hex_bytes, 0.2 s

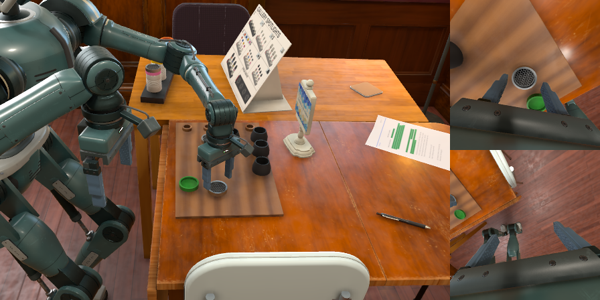R -172 518 628, 1 100 0, -20 0 -98, 110. L 21 782 960, 1 100 -1, -74 0 -67, 67. Base. Camera 838, 3 58 81, 100 -5 0

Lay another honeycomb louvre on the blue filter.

8008008008008008000007FA7FA8AE80B7F7800646800800800
